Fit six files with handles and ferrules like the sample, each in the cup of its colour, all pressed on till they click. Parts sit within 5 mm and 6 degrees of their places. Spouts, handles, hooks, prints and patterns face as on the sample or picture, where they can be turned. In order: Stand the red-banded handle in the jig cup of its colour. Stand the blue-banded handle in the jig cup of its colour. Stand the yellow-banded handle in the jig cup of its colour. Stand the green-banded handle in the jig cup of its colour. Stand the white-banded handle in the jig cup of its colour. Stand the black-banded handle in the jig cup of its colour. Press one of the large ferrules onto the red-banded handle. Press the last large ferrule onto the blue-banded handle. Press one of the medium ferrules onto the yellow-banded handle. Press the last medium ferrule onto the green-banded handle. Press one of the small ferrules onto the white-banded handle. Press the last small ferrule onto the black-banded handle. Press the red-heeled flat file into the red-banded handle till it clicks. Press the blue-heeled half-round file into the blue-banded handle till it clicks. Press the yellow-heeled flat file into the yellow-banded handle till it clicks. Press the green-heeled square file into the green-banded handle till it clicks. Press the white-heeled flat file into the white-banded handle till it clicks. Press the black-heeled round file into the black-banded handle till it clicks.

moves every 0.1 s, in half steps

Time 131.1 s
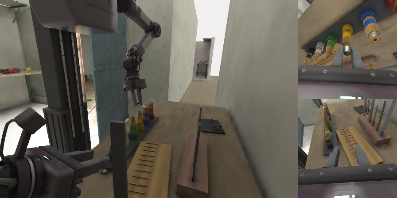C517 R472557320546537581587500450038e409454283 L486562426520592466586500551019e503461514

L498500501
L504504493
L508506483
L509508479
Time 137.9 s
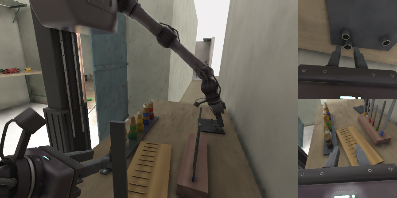C517 R472557320546537581587500450038e409454283 L596589430538592493517500599031e521476468

L497522505
L499516502
L499510502
L497506503
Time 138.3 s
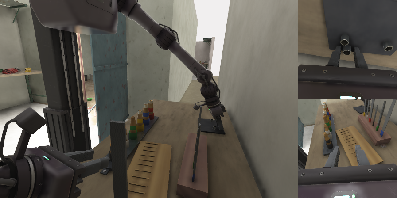C517 R472557320546537581587500450038e409454283 L597593430538592493517500599031e519478462

hold
L497498503
L497498503500500500469
hold
hold
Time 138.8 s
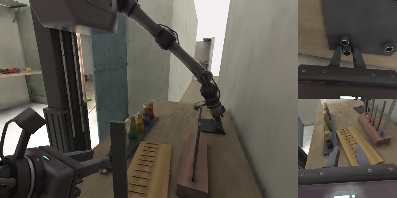C517 R472557320546537581587500450038e409454283 L596593430538592493517500599019e519479461

hold
hold
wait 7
L497486503
L494472502
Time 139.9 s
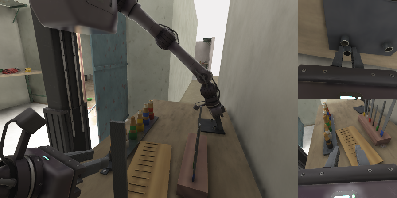C517 R472557320546537581587500450038e409454283 L596592430538592494517500599019e520478463

L485458500500504500500
L472450497501510502500
L448454494503518503500
L426464488503524503500
